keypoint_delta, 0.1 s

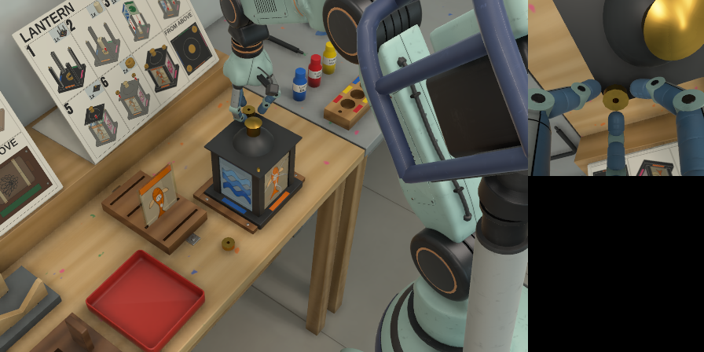R -27 926 1016, 0 100 0, -100 0 -2, 34, tips 0 -25 146, 22 12 146, -22 13 146. Base. Camera 1099, 0 74 67, 100 0 0

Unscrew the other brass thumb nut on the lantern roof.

R500500500498500473501500527t500501500i499500500m501500500
